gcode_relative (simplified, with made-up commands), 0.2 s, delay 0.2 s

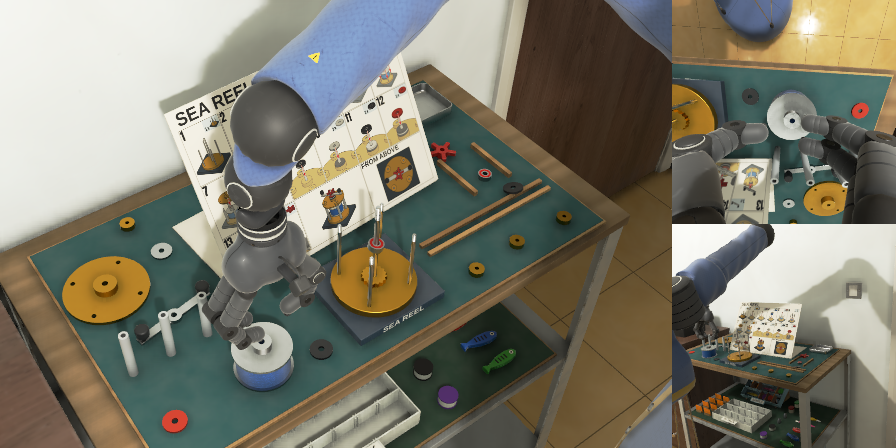R 624 155 110, 0 0 -100, 15 99 0, 36, tips 0 -30 158, 15 29 160, -15 29 160. Base. Camera 54 594 1039, 49 -49 -72, -70 -72 1

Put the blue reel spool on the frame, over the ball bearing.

G91 G1 X-0.4 Y0.8 Z-7.6 A0.0 B0.0 C0.0 S36.7
